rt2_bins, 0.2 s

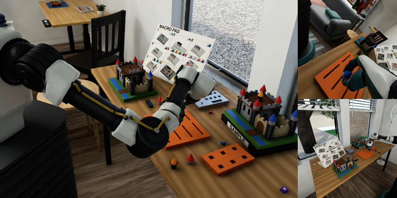R 447 -433 84, -1 -1 -100, 41 91 -1, 16, tips 15 31 124, 24 61 125, 6 62 125, -10 42 56, -22 42 51. Base. Camera -449 -742 728, 78 37 -50, 43 -90 0

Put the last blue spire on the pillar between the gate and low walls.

0 148 143 138 127 128 99 251 128 128 128 128 128 128 128 128 128 128 128 128 128 128 128 128 128 128
